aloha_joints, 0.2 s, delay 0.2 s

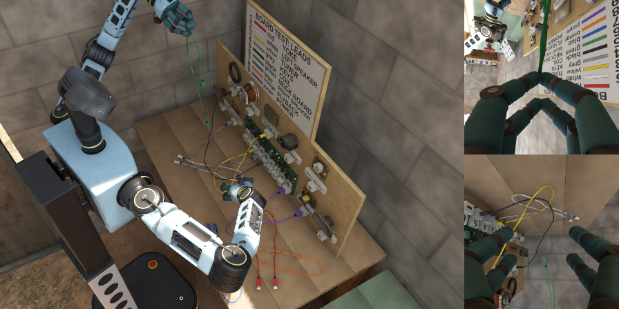R joints 102 87 -126 123 121 -30 -148, 422 -203 188, 32 70 -64, -91 42 0, 61, tips 19 -39 131, 19 38 131, -19 39 131, -19 -39 131. L joints 103 37 -45 67 117 -92 -117, 524 137 650, 22 -84 -50, 97 26 0, 0, tips 18 4 132, 19 -8 132, -19 -5 133, -19 5 133. Torso joints 763. Base. Camera -159 -811 1318, 45 49 -75, 73 -68 0
[1.804, 0.649, -0.790, 1.163, 2.034, -1.609, -2.045, 0.00, 0.018, 0.004, 0.132, 0.019, -0.008, 0.132, -0.019, -0.005, 0.133, -0.019, 0.005, 0.133, 1.783, 1.522, -2.204, 2.149, 2.104, -0.527, -2.581, 0.54, 0.019, -0.039, 0.131, 0.019, 0.038, 0.131, -0.019, 0.039, 0.131, -0.019, -0.039, 0.131, 0.763, 0.000, 0.000, 0.000]

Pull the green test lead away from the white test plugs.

[1.804, 0.649, -0.790, 1.163, 2.034, -1.609, -2.045, 0.00, 0.018, -0.008, 0.125, 0.019, 0.011, 0.123, -0.019, 0.016, 0.122, -0.019, -0.016, 0.122, 1.782, 1.522, -2.204, 2.149, 2.104, -0.527, -2.581, 0.55, 0.019, -0.039, 0.131, 0.019, 0.039, 0.131, -0.019, 0.039, 0.131, -0.019, -0.039, 0.131, 0.763, 0.000, 0.000, 0.000]
